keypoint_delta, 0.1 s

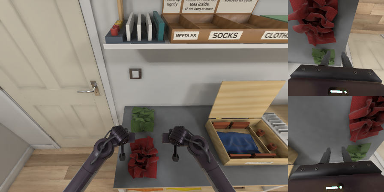R 149 655 346, 1 91 41, -100 0 1, 36. L -100 655 349, 1 91 41, -100 0 1, 36. Base. Head 0 42. Camera 1599, 0 67 74, 100 0 0

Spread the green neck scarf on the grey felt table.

R500500501500501500500501500 L500500501500501500500501500 B500508500
